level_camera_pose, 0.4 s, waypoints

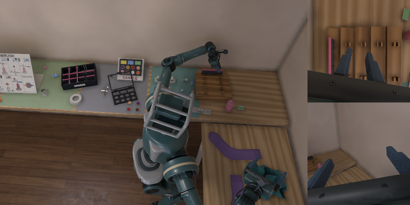R 486 1080 412, 67 7 74, 73 -24 -64, 110. L 459 1419 1275, 44 89 -13, -27 0 -96, 29. Base. Camera 2424, -1 82 57, 100 1 0
R621770353567507574573476436110 L615855569544589487473500404029 B500500500

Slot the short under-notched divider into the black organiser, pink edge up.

L614859588546589496492500400029
